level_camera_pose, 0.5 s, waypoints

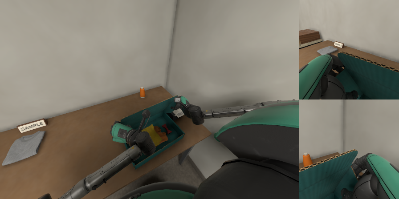R 153 453 461, -45 77 46, 45 -25 86, 27, tips 13 26 123, 18 73 124, 5 64 127, -13 55 120, -28 53 109. L -140 455 298, -15 77 62, 96 26 -8, 30, tips 13 -23 124, 29 -67 126, 5 -69 129, -14 -67 122, -28 -48 109. Base. Head -26 41. Camera 688, 0 66 75, 100 0 0
R538613365455577546545475586027t500500500i500500500m500500500r500500500l500500500 L465614325485577562596526492030t500500500i500500500m500500500r500500500l500500500 B500500500 E500500

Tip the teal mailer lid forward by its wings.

R537613365454577545544476586011t500500499i501493500m500492497r501500501l501501500 L466614325486577562597524491015t501501500m500508498r501509498l497490504 B500499500
